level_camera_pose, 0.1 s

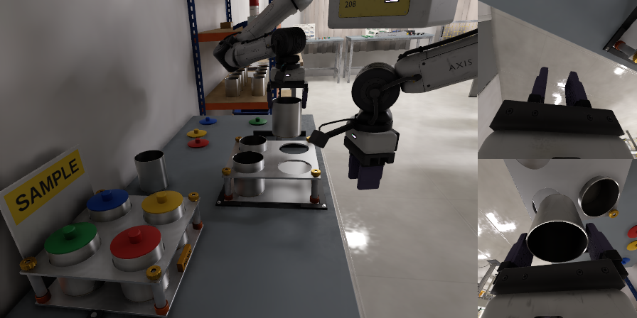R 131 242 898, -1 100 0, -99 -1 15, 88. L 223 293 516, 0 100 0, -5 0 100, 32. Base. Camera 471, -2 42 91, 100 5 0
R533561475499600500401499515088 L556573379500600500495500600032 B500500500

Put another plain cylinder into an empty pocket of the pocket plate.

R538565473500600500401500515076
